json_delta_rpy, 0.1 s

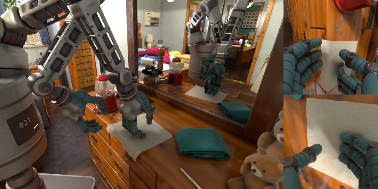R 705 155 41, 27 27 -92, -66 -65 -38, 50, tips 0 -41 232, 37 37 234, 0 38 234, -37 37 234. L 459 146 90, 39 52 -76, 54 54 64, 50, tips 0 41 232, 37 -38 235, 0 -38 235, -37 -38 235. Camera 748 -547 562, -7 90 -42, 100 7 -1

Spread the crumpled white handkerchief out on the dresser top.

{"right": {"position": {"x": 0.6, "y": 3.2, "z": -0.2}, "rotation": {"roll": -0.1, "pitch": 0.0, "yaw": 1.0}, "grip": 0.26, "thumb": {"thumb_x": 0.0, "thumb_y": -1.1, "thumb_z": -0.7}, "index": {"index_x": 0.0, "index_y": 1.6, "index_z": 0.0}, "middle": {"middle_x": 0.0, "middle_y": 1.9, "middle_z": -0.1}, "ring": {"ring_x": 0.0, "ring_y": 1.9, "ring_z": -0.7}}, "left": {"grip": 0.26, "thumb": {"thumb_x": 0.0, "thumb_y": 1.2, "thumb_z": 0.1}, "index": {"index_x": 0.0, "index_y": -1.5, "index_z": 0.0}, "middle": {"middle_x": 0.0, "middle_y": -1.4, "middle_z": 0.0}, "ring": {"ring_x": 0.0, "ring_y": -1.4, "ring_z": 0.0}}}
